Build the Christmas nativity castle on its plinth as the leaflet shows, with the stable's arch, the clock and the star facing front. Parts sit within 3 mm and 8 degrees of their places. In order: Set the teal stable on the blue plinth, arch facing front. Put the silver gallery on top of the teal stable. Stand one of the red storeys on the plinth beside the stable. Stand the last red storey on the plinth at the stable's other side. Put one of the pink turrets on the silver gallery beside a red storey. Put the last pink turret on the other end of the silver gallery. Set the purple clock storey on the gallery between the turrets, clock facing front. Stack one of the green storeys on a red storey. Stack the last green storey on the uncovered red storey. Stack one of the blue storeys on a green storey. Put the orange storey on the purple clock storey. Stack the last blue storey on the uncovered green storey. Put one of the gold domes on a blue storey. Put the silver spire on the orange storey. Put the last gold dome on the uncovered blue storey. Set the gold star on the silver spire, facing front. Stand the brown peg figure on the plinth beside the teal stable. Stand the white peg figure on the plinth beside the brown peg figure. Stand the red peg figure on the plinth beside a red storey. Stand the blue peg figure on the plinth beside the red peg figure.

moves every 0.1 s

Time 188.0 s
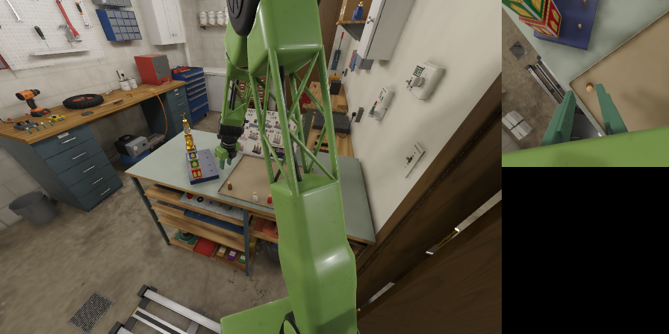C538 R470639426480597517565500576036e509487350 E486538

R509542493
R503539498
R501530499500500500500
R500518499
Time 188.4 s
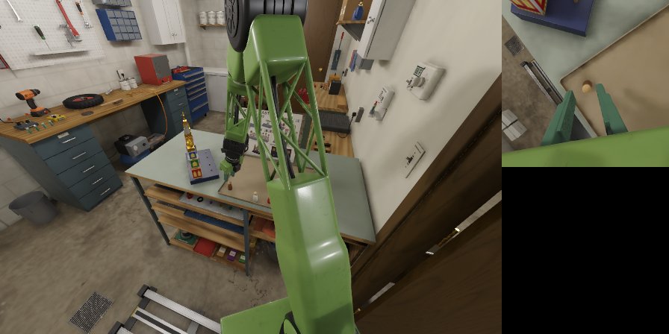C538 R473655425480596517563500577036e506493360 E486538

R500508500
hold
hold
hold
hold
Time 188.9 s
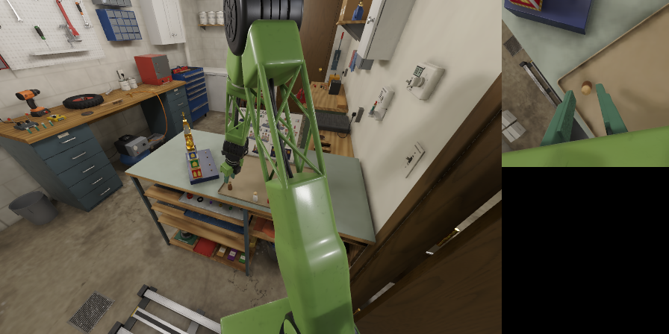C538 R472657425480596517563500577036e506495362 E486538

R500507500
R500514500
R500519500
R500519500
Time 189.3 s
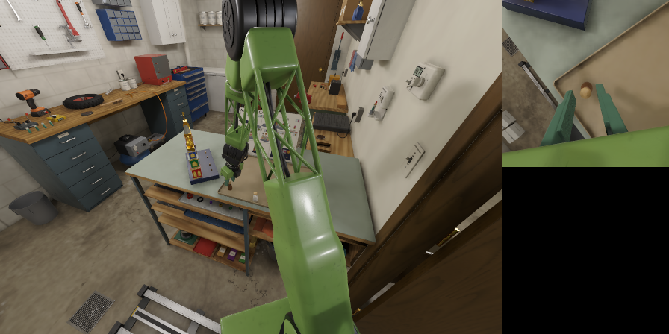C538 R472663424480596517563500577036e504497366 E486538

R500520500
R500520500
R501518500
R501514500
